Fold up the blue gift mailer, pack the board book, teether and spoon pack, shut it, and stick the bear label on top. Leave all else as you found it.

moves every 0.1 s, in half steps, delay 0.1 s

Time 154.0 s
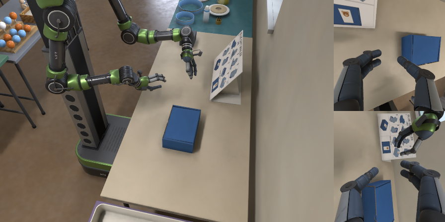C550 R488768526588531535536407490048t500467646i512532646m488532646e359733490 L533769544524587456466465413035t500526646i512474647m488474647e441734597

hold
hold
hold
hold
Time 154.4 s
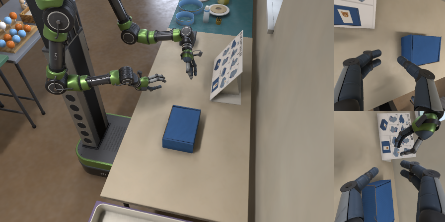C550 R488768525588531535536407489048t500467646i512532646m488532646e359733491 L533769542524587456466465412035t500526646i512474647m488474647e441734598

hold
hold
hold
hold
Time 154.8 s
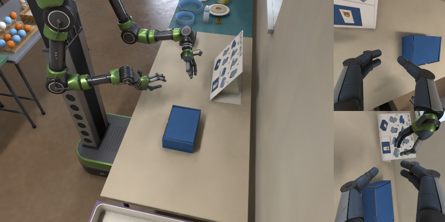C550 R488768526588531535536407490048t500467646i512532646m488532646e360733491 L533769543524587456466465413035t500526646i512474647m488474647e441734599

L488514548503498482500t500498500i500502500m500502500
L477530599507496464500t500497499
L467536637512496452500t500490497i500507498m500507498
L463528645516496446500t500497499i500502499m500502499
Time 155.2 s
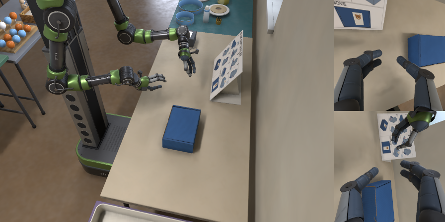C550 R488768525588531536536407490048t500467646i512532646m488532646e360733491 L532771551532585458464470412032t500525645i512476646m488475647e435736601

L463520645520498445500t500492498i500506498m500507498
L465514644524498444500t500501501i500500501m500501501
L466506643530500445500t500495499i500504499m500504499
L465502644534500444500t500505502i500498501m500497501
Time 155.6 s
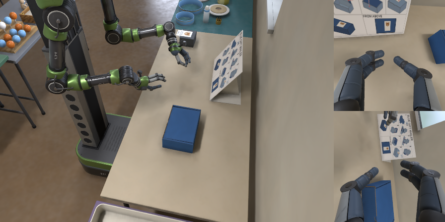C550 R488768526588531535536407490048t500467646i512532646m488532646e360733492 L526775581563571469459497409021t500519644i512480645m488481646e414738604

L463500645540502445500i500498501
L463498645544504446500
L463502645548508448500
L466504646551510451500
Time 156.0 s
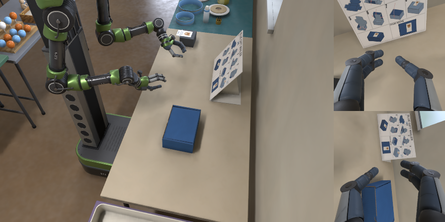C550 R488768526588531535536407490048t500467646i512532646m488532646e360733492 L520775607584551482462532413027t500522645i512479646m488478646e402737598

L467512647554512456500
L469516649557512462500
L469522649556514468500
L470526648554516472500
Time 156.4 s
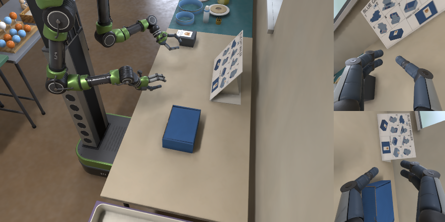C550 R488768526588531535536407490048t500467646i512532646m488532646e360733492 L514777634594531488469567433027t500523645i512479646m488478646e403737594

L469528646554518477500
L469530649552518481500
L466526649548518487500
L464524650545518489500
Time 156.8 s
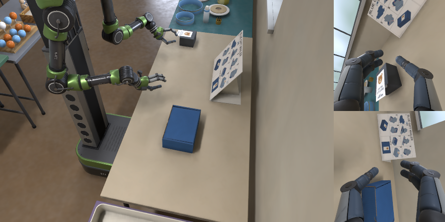C550 R488768526588531535536407490048t500467646i512532646m488532646e360733492 L509782660597521485475589462027t500523645i512479646m488478646e413738601

L463518648545518492500
L463512648543520496500
L460504648542520497500
L463498638538518500500
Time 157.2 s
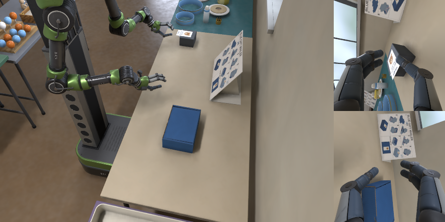C550 R488768526588531535536407490048t500467646i512532646m488532646e360733492 L502785687595521478477597491027t500523645i512479646m488478646e421737619

L473496594524512501500
L487496544
L496498508504502502500
hold
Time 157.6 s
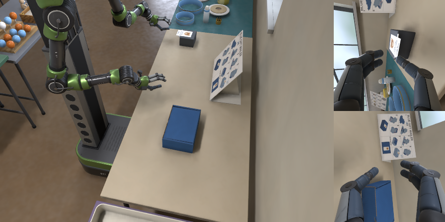C550 R488768526588531535536407490048t500467646i512532646m488532646e360733492 L498785702594524475477597505027t500523645i512479646m488478646e425732636

hold
L517528499498500491500
L536556500495500484500
L546566496494500479500
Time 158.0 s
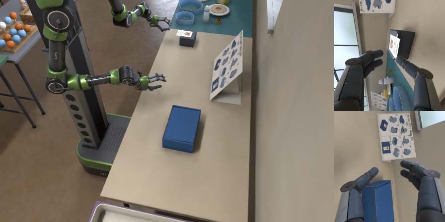C550 R488768526588531535536407490048t500467646i512532646m488532646e360733491 L500788702594521474479598506027t500523645i512479646m488478646e425732636

L545556492495500481500
L544536488497500487500
L546518484498498491500
L546506484
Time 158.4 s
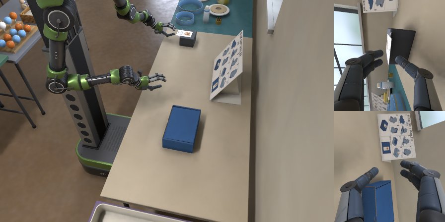C550 R488768526588531535536407490048t500467646i512532646m488532646e360733492 L507797701596510473490599503027t500523645i512479646m488478646e430726647

L543502486
L531498490500500500500
L518498493
L507498497
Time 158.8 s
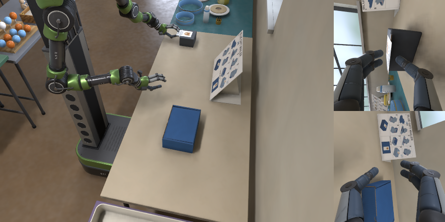C550 R488768526588531535536407490048t500467646i512532646m488532646e360733492 L516797699596508474492600502027t500523645i512479646m488478646e435724649

hold
hold
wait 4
L497496497
hold
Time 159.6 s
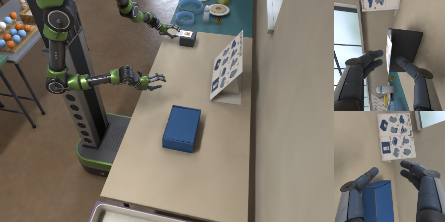C550 R488768526588531535536407490048t500467646i512532646m488532646e360733492 L516798698596509474492600502027t500523645i512479646m488478646e435724649

hold
hold
hold
Lt500495500i500505500m500504500
hold
